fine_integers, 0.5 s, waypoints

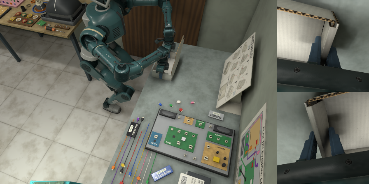R 468 -158 756, 0 -5 -100, 2 100 -5, 24. L 466 52 744, 6 -1 -100, 3 100 -1, 9. Base. Camera 705 -1056 1876, -25 52 -81, 94 33 -7
46846,-15783,75564,-281,-31388,801,2399,46598,5218,74371,445,30804,-206,880,0,0,0

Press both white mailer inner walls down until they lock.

46887,-15810,75542,-281,-31374,812,1666,46634,5344,73781,426,30669,-183,47,-1,-14,1
